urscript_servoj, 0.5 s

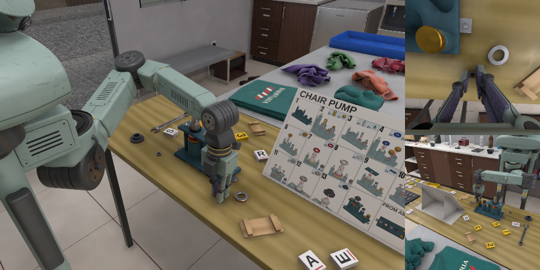R joints -38 105 84 133 75 84 -99, 524 -177 21, 0 0 -100, 6 -100 0, 15. Torso joints 579. Base. Camera 83 -575 598, 58 61 -54, 71 -70 -2
servoj([-0.6561, 1.8316, 1.4660, 2.3161, 1.3067, 1.4701, -1.7233])
rq_move(222)
set_torso([0.579])
set_base([0.000, 0.000, 0.0000])

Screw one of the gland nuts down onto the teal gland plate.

servoj([-0.6936, 1.8870, 1.3658, 2.2834, 1.2010, 1.5126, -1.7793])
rq_move(228)
